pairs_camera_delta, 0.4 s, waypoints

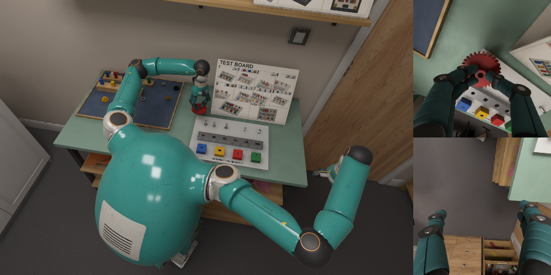R 428 198 893, -5 60 80, 3 -80 60, 126, tips 0 -75 146, 12 74 147, -12 74 147. L -35 -163 1250, -6 61 79, 92 -28 28, 11, tips 0 14 145, 12 -14 146, -12 -14 146. Base. Camera 1824, 5 -60 -80

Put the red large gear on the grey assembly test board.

R: position x=+0 y=+0 z=+0 rotation rx=+0.1 ry=+0.0 rz=+0.0 index index_x=+0 index_y=+0 index_z=+0 middle middle_x=+0 middle_y=+0 middle_z=+0 | L: position x=+146 y=+62 z=-7 rotation rx=-0.5 ry=-0.2 rz=-0.5 grip=-11 thumb thumb_x=+0 thumb_y=-16 thumb_z=-7 index index_x=+0 index_y=+12 index_z=-4 middle middle_x=+0 middle_y=+13 middle_z=-5 | base forward=+0 left=+0 turn_left=+0.0
